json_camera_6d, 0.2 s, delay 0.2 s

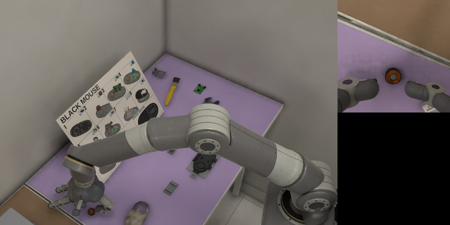R -263 321 1319, -5 67 74, -97 -21 12, 32, tips 0 -31 157, 30 125 157, 0 24 160, -30 125 157. Base. Camera 1220, 0 -68 -74
{"arm": {"position": [-0.263, 0.321, 1.319], "rotation": [-0.232, 0.717, -0.657, -0.972, -0.205, 0.119], "gripper": 0.032, "thumb": [0.000, -0.031, 0.157], "index": [0.030, 0.125, 0.157], "middle": [0.000, 0.024, 0.160], "ring": [-0.030, 0.125, 0.157]}, "base": [0.000, 0.000, 0.000]}

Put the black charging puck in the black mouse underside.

{"arm": {"position": [-0.263, 0.322, 1.320], "rotation": [-0.231, 0.717, -0.658, -0.972, -0.206, 0.117], "gripper": 0.028, "thumb": [0.000, -0.027, 0.158], "index": [0.030, 0.125, 0.157], "middle": [0.000, 0.024, 0.160], "ring": [-0.030, 0.125, 0.157]}, "base": [0.000, 0.000, 0.000]}
